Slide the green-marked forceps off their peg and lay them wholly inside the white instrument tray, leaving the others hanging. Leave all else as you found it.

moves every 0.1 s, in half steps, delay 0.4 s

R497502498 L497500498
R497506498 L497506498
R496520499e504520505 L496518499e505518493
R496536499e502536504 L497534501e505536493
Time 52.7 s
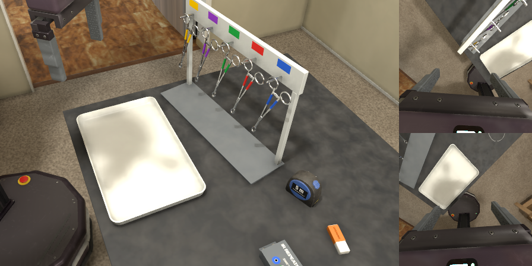C545 R449583379500600500472500404110e390498335 L479590475500600500472500404110e421497517

R497546498e503546502 L498546499e505544493
R498552499e506548502 L497552498e507546493
R498546499e505544503 L497546498e506542495
R497538498e502538504 L497538498e505538493
R497538498e502538504 L496536499e505538493
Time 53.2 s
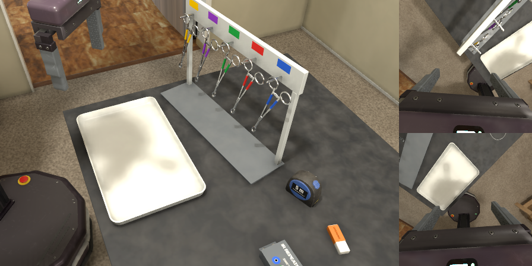C545 R449590379500600500472500404110e390505335 L479597475500600500472500404110e421504517

R496538499e502540504 L496534499e505538493
R496528499e501534506 L498526499e503534492
Re499518504 Le503518492
hold
R497500498
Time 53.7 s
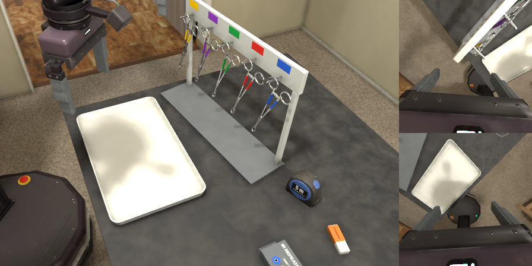C545 R449601378500600500472500404110e390514335 L479608475500600500472500404110e421513517

hold
hold
R503506502504496498494
R509508504509490497487
R519510508516484494500
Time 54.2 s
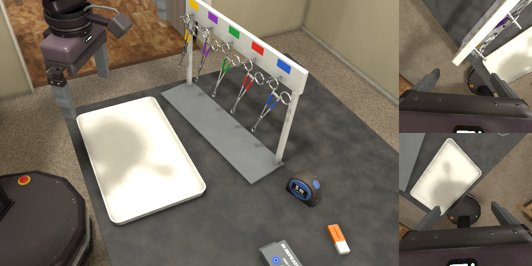C545 R449603378500600500472500404110e390518335 L479610475500600500472500404110e421517517

R525512513521480490481
R529514515522478489500
R530516516524476487484
R531516519525476485500
R531516519525476485493
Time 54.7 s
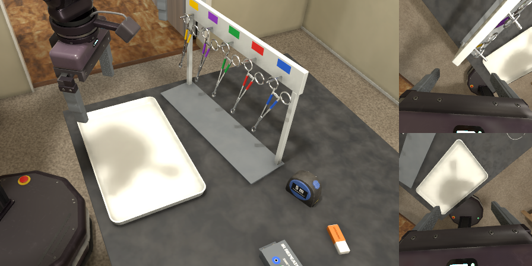C545 R453604380503600509481510402107e389520333 L479610475500600500472500404110e421517517

R531516519525478485500
R531516519525480485494
R531516519524480483500
R531516519525480481494
R531516522525482481500e505534493
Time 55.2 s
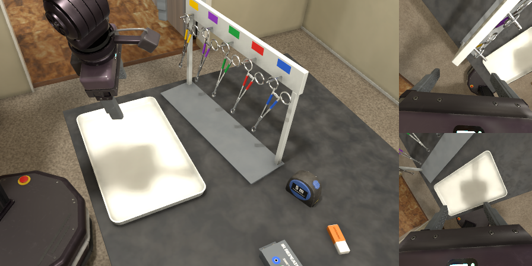C545 R462608385510594533506533406077e389527327 L479610475500600500472500404110e421518517

R530516523524484480493
R529516525523484477500
R532518524524486476494
R531518526524490476500
R529518528524492476493
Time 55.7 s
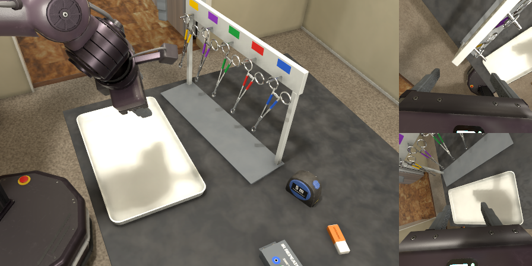C545 R471613392516581556530550419059e389537324 L479610475500600500472500404110e421518517

R531518529524494473500
R531518529522496472500
R530518531521498470500
R528518534521502470500
R527518535519506469500
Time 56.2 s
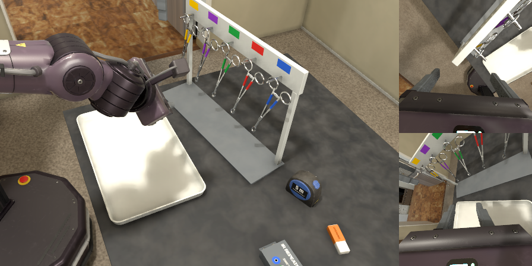C545 R481617399525561575551557436045e391550324 L479610475500600500472500404110e421518517

R527520535519510469500
R525518537516514470500
R524518536513518470500e501556530
R522516535512522472500e502552533
R518514537511524474500
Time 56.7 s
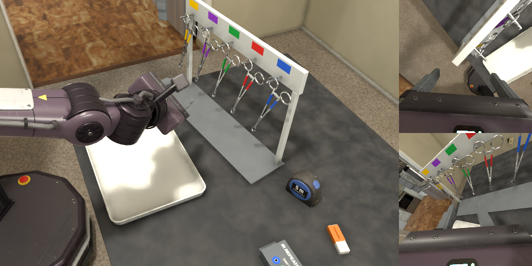C545 R490622408540537584567552446045e391566327 L479610475500600500472500404110e421518517

R517512536509526477500
R516512533506528477500
R513510531504530481500
R508508530503530482500
R504506522502524487500
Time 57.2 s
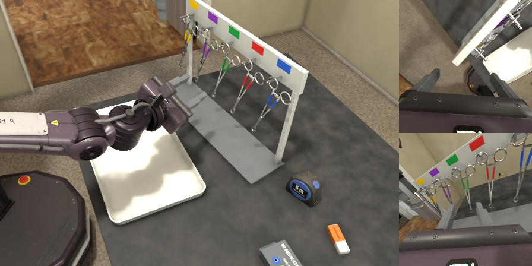C545 R497627419562514578568540439045e391581334 L479610475500600500472500404110e421518517

R501506513502516494500
R501502503501508496500
hold
R497500498500500500500
hold
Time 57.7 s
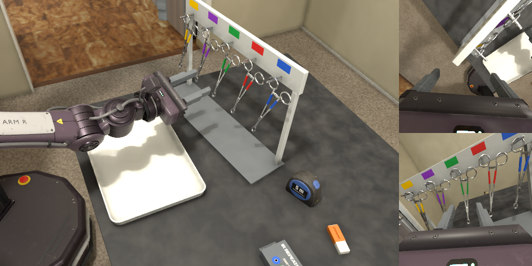C545 R500629426580501560557532424045e389593344 L479610475500600500472500404110e421518517

R499500502
R510500510
R525498520
R534498528
R538498529
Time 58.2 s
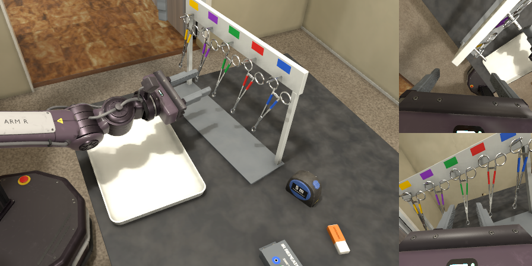C545 R500629427581500558555531423045e389595346 L479610475500600500472500404110e421518517

R533500526
R523500519
R515500510500500500500
R507498505
hold
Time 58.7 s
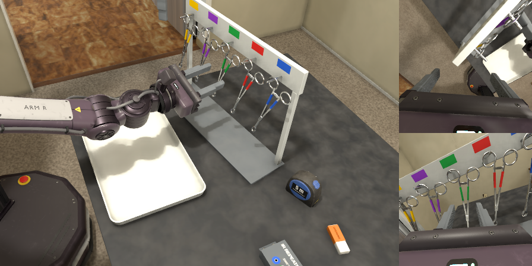C545 R509629433581500559556531423045e393595357 L480610475500600500472500404110e421518517

R498500499
R497500498500500500460
R496500499500500500460
R497500498500500500460
hold
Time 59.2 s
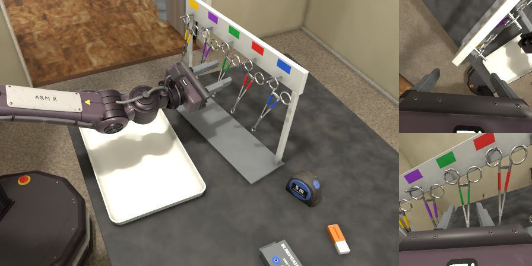C545 R513629436581500559556531423045e395594365 L479610475500600500472500404110e421518517

R497498498500500500466
hold
hold
hold
hold
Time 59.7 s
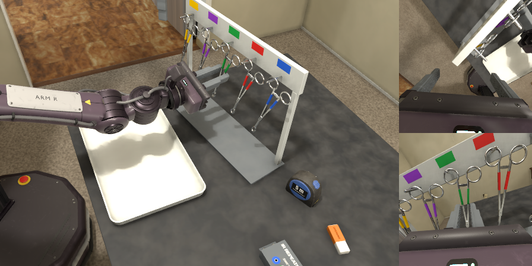C545 R513629436581500559556531423014e395594365 L479610475500600500472500404110e421518517

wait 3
R492500497
hold
hold
R496498499
hold
hold
R493492495
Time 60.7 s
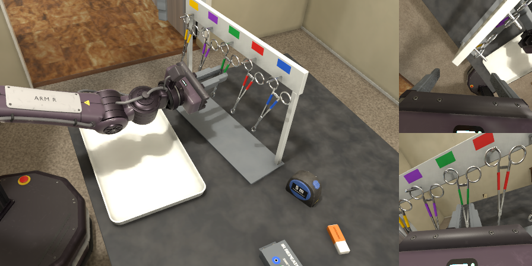C545 R512629436581500559556531423014e395594364 L479610475500600500472500404110e421518517

R489486492
R479488485
R470490479e496494461
R462494474e491494453
R457496470e485498448
R459498471e485500455
R467498477
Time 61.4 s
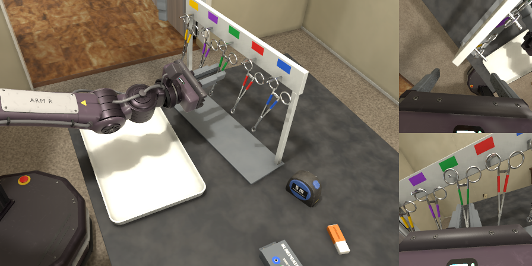C545 R510627434581501559556531423014e394594359 L480610475500600500472500404110e421518517

R482500487
hold
hold
hold
hold
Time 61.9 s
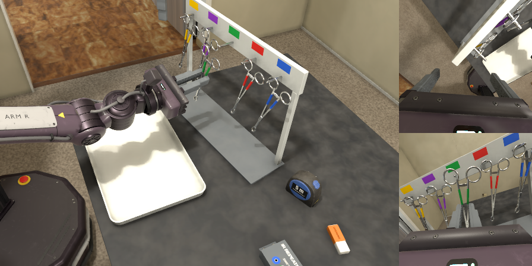C545 R501626427581500559556531423014e390593345 L479610475500600500472500404110e421518517

hold
R492502494501504506500
R486506493502508511500
R478510487501514520500
R471514482502518528500
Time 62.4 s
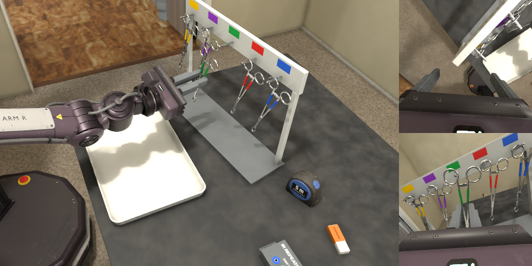C545 R500626427581500559556531423014e389593344 L479610475500600500472500404110e421518517

R469514481504520529500
R469516481504520529500
R471518482503520531500e493494483
R472518481503520531500e495494487
R470518479501520530500e494500491
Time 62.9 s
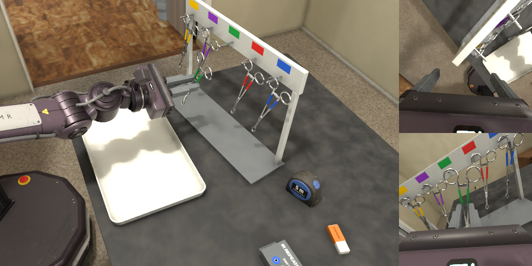C545 R495629423587517547537543417014e386593337 L479610475500600500472500404110e421518517

R469520481503520531500e493504495
R469520481504520529500
R469520481503520531500
R469522481503520531500
R471522482503520531500
